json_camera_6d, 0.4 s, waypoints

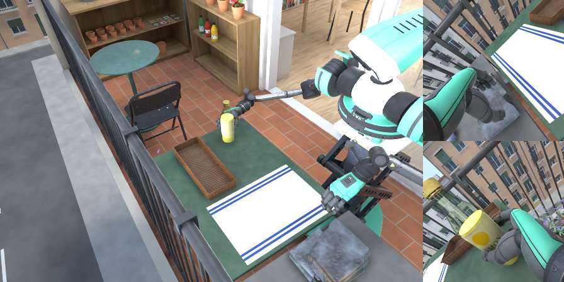R 81 -73 1565, -13 83 -54, -98 -5 17, 59, tips 15 8 125, 24 82 125, 6 82 125, -10 40 63, -21 39 56. L 434 211 1079, 8 72 69, 93 -30 21, 60, tips 15 -9 124, 21 -84 126, 4 -85 125, -12 -85 122, -27 -83 111. Base. Camera 1093, -8 -73 -68
{"right": {"position": [0.081, -0.073, 1.565], "rotation": [-0.114, -0.550, -0.828, -0.985, -0.049, 0.169], "gripper": 0.059, "thumb": [0.015, 0.008, 0.125], "index": [0.024, 0.082, 0.125], "middle": [0.006, 0.082, 0.125], "ring": [-0.010, 0.040, 0.063], "little": [-0.021, 0.039, 0.056]}, "left": {"position": [0.434, 0.211, 1.079], "rotation": [-0.356, -0.621, 0.698, 0.931, -0.302, 0.206], "gripper": 0.060, "thumb": [0.015, -0.009, 0.124], "index": [0.021, -0.084, 0.126], "middle": [0.004, -0.085, 0.125], "ring": [-0.012, -0.085, 0.122], "little": [-0.027, -0.083, 0.111]}, "base": [0.000, 0.000, 0.000]}

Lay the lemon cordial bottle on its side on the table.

{"right": {"position": [0.080, -0.080, 1.558], "rotation": [-0.114, -0.550, -0.827, -0.984, -0.049, 0.169], "gripper": 0.044, "thumb": [0.018, 0.048, 0.116], "index": [0.022, 0.061, 0.121], "middle": [0.005, 0.062, 0.120], "ring": [-0.010, 0.040, 0.059], "little": [-0.020, 0.040, 0.054]}, "left": {"position": [0.434, 0.211, 1.079], "rotation": [-0.356, -0.621, 0.698, 0.931, -0.302, 0.206], "gripper": 0.061, "thumb": [0.015, -0.009, 0.124], "index": [0.021, -0.084, 0.126], "middle": [0.004, -0.085, 0.125], "ring": [-0.012, -0.085, 0.122], "little": [-0.027, -0.087, 0.109]}, "base": [0.000, 0.000, 0.000]}
